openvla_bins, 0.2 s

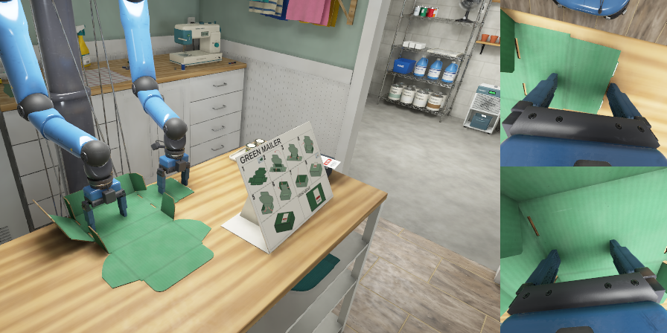R -441 162 1083, -3 90 44, 66 -32 69, 94. L -280 71 1276, -13 89 43, 65 -26 72, 94. Base. Camera 711, 8 -87 -48

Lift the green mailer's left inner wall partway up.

128 128 128 128 128 128 255 126 130 125 128 128 128 254 128 128 128
